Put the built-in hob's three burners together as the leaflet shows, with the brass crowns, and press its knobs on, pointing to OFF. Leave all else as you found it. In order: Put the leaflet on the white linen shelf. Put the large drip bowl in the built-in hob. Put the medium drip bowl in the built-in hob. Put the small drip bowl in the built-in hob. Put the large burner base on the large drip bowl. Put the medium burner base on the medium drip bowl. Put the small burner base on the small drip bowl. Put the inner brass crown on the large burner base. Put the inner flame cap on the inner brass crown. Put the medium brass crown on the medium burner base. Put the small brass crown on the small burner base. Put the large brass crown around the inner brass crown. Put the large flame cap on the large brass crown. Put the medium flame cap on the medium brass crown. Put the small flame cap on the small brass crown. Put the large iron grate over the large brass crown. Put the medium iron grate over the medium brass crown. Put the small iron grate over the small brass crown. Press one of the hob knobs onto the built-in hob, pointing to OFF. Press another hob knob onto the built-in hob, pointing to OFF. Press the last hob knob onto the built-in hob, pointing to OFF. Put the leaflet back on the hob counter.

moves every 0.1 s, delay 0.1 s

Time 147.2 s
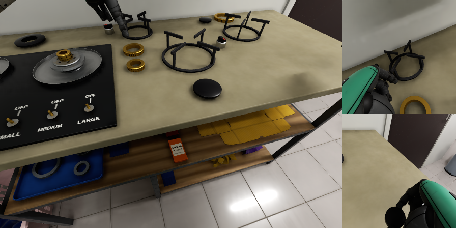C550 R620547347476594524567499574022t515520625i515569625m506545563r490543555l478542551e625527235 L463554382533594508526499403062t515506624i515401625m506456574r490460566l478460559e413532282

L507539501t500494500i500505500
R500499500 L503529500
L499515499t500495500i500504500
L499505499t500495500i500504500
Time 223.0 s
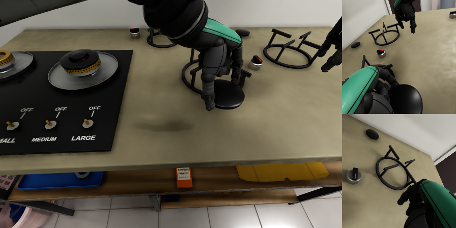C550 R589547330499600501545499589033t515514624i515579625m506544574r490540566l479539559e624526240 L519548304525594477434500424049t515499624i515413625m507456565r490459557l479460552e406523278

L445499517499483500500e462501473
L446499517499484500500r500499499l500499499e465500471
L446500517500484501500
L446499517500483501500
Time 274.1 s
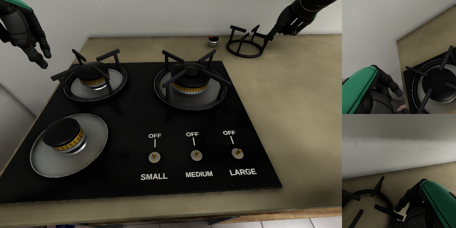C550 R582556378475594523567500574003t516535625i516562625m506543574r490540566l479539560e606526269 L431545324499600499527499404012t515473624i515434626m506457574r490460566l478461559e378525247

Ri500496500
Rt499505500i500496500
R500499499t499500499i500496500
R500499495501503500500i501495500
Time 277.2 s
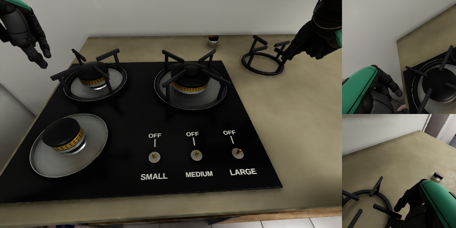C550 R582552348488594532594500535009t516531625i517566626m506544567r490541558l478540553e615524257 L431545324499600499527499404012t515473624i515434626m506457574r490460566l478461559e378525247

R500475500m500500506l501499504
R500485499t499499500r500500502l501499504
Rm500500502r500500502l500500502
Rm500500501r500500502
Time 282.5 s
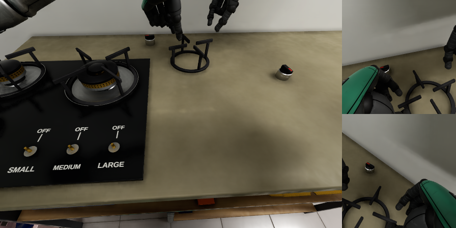C550 R532544372469594489465500594014t515527624i515567626m507543574r490540566l478539559e588525282 L503545357531594511535499406014t515474624i515433626m506457574r490460566l478461559e425524286

hold
hold
hold
hold
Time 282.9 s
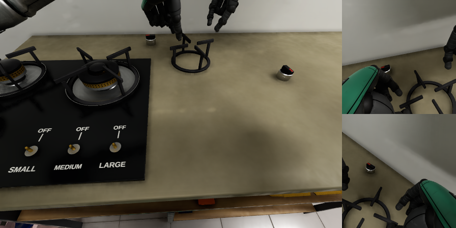C550 R532544372469594489465500594014t515527624i515567626m507543574r490540566l478539559e589525282 L503545357532594511535499406014t515474624i515433626m506457574r490460566l478461559e425524286

hold
hold
R499505501 L498505504
R498512502500499500500 L496512507500499500500
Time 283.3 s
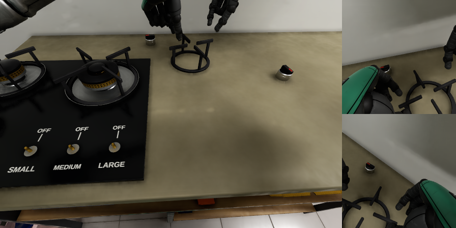C550 R532544372469594489465500594014t515527624i515567626m507543574r490540566l478539559e589525282 L503545357532594511535499406014t515474624i515433626m506457574r490460566l478461559e425524286

R498520502 L496520507
R499523502500499501500t500503500i500495500 L497523505501499500500t500497500i500504500
R500521501t500506500i500493500 L498521502t500495500i500506500
R500516500i500493500 L499515501t500495500i500506500
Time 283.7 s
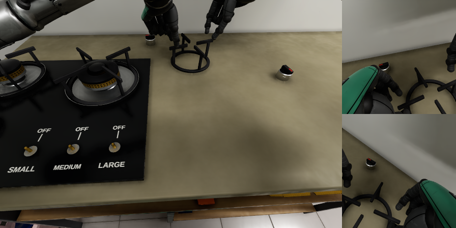C550 R531553373469594488464500593011t515528625i515565626m507544574r490540566l478539559e589529282 L501554359531594511537499407012t515473624i515434626m506457574r490460566l478461559e424529286

R500508499t500505500i501493500 L500509500t500495500i500506500
R500503499t500505500i501493500 Lt500496500i501506500
Rt500505500i501493500 Lt500496500i501506500
Rt500505500i501493499 Lt500495500i501507500
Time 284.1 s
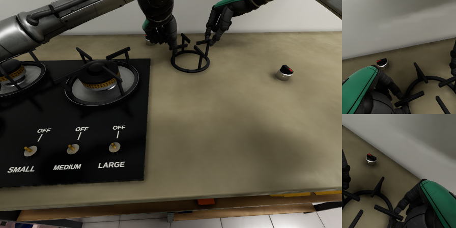C550 R531557373469594488464500593000t515535625i516557626m507544574r490540566l478539559e590531282 L501557360531594512537499407002t515467624i516442626m506457574r490460566l478461559e424530286

Rt500505500i500497499 Lt500495500i501506500
Rt500502499i501495498 Lt500499500
Rt501512496i502485495m500500499r500500499l500500499 Lt501492497i501509496m500500499r500500499
Rt503521491i505475490m500500497r500500497l501500497 Lt502482492i503519491m500500497r500500497l501499498
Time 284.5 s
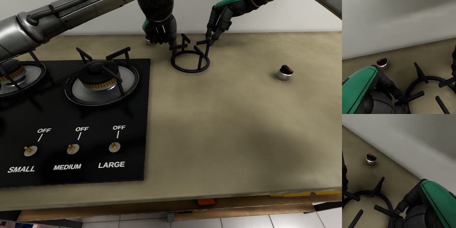C550 R531557373469594488464500593000t515537625i516555626m507544574r490540566l478539559e590531282 L501557360531594512537499407000t515465625i517446626m506457574r490460566l478461559e424530286

Rt503528487i506470485 Lt503472487i505527485
Rm500500497r500500497 Li505526486m500500497r500500497l501499497
Rt503529487i506471485m500500497r500500497l501500498 Li504526486m500500497r500500497
Rm500500497l500500498 Lm500500497l500500498
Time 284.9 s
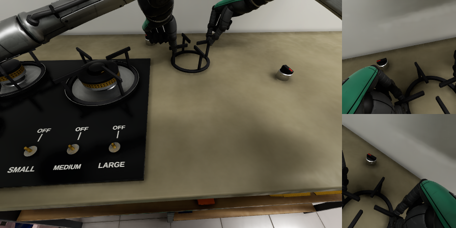C550 R531557373469594488464500593000t515537624i516552626m507544570r490540562l479539557e590531281 L501557360531594512537499407000t515463624i517448625m506457570r490460563l479460556e424530286

Rm500500497r500500497l500500498 Lt504474488m500500497r500500497l500500498
Rm500500497r500500497l500500498
L500498499m500500497r500499497l500499498
R500498499m500500497r500501498l500501498
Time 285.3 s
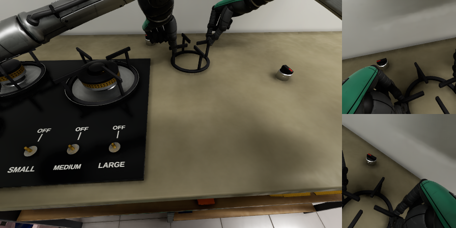C550 R531557373469594488464500593000t515537625i517552626m507544567r490540559l479539554e590531281 L501557360531594512537499407000t515463624i517448625m506457567r490460560l479460554e424530286

Lm500500497r500499498l500499498
hold
Rt504530486m500501498r499501499l500501499 Lm500499498r500499498l500499498
hold
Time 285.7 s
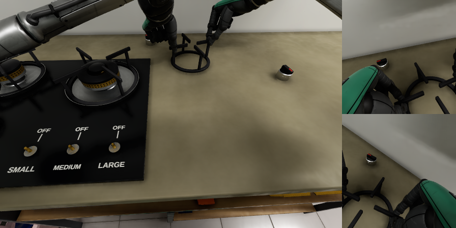C550 R531556373469594488464500593000t515537624i516552626m507544563r490541557l478541552e590531281 L501557360531594512537499407000t515463624i517448625m506456563r490458557l478458551e424530286

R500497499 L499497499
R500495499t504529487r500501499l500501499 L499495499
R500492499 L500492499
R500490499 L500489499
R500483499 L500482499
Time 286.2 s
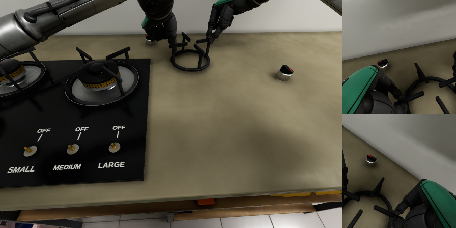C550 R531554373469594488464500593000t516537625i516552626m507545563r490542556l478542551e590530282 L501555360531594512537499407000t515463624i517448625m506456563r490458556l478458551e424529286

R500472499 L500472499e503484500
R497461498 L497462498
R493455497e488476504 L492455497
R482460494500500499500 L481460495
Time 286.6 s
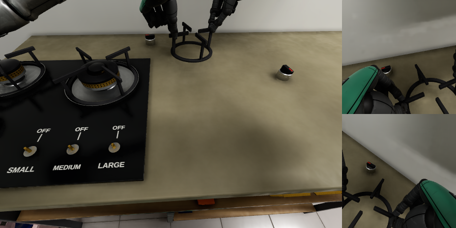C550 R530542373468594488464500593000t516537625i517552626m507545563r490542556l478542551e586522283 L500542359531594512537500407000t515463624i517448625m506456563r490458556l478458551e425522286

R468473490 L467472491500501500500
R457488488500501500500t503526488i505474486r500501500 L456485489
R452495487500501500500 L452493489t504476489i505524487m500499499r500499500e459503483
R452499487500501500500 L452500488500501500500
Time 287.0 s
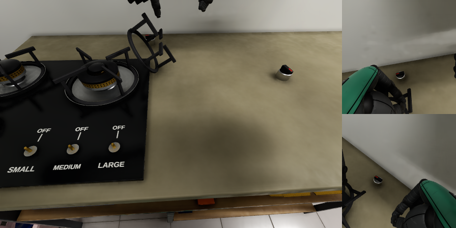C550 R516532369469594488465500594000t515541624i517549625m507545563r490543556l478542551e580518285 L486532356531594512536500407000t513459622i517451624m506456563r490458556l478458551e412521281

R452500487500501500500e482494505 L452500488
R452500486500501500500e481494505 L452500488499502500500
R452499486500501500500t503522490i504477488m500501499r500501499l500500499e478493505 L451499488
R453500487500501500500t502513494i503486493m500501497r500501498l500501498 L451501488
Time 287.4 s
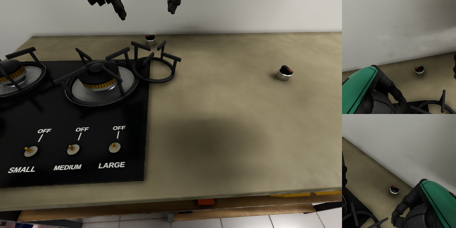C550 R495532363469594489466500594000t515541624i517549625m507545563r490543556l478542551e571516288 L465532351532594511534500406000t513459623i517452624m506455562r490457556l478458551e396524271

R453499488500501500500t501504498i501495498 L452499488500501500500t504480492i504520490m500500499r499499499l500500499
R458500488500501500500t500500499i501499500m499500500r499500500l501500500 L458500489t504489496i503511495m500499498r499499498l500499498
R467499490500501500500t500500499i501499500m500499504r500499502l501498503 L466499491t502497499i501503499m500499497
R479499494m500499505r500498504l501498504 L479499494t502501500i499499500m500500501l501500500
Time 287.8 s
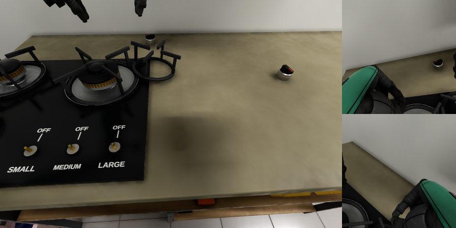C550 R476532358469594489467500594000t515539623i517551625m506546561r490544555l478543549e561514289 L446532346532594511533500406000t514459623i522453624m506454561r490457555l478457550e386526261

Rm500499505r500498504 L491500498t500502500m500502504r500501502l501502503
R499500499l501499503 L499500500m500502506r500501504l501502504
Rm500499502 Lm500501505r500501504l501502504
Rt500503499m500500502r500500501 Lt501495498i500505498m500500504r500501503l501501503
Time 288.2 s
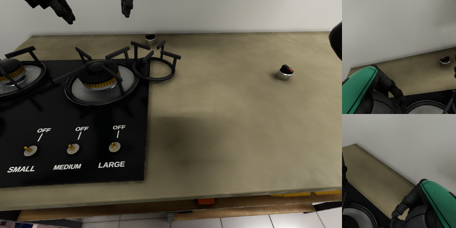C550 R472532357469594489468500595000t515537623i518549625m506544566r490542559l479540554e559514289 L442532345532594511533499406000t513462623i518450625m506456565r490458557l478459552e385527259

R503500499500502500500t500502500i500501500m500500502r500500501 L503500501500502500500t501508501i498486501m500501508r500502507l501502506
R508502497499505501500t500496500i499509501m500500504r500500502l500500502 L508501503499505501500t501514501i498480501
R515504495498509501500t500489500i498517501m500500505 L516503505498509501500i498482501m500500505r500501505e508497510
R521507494498512501500t500488500i498520501m500500505r500500502e524498496 L523504507498512501500t500507501e511497513
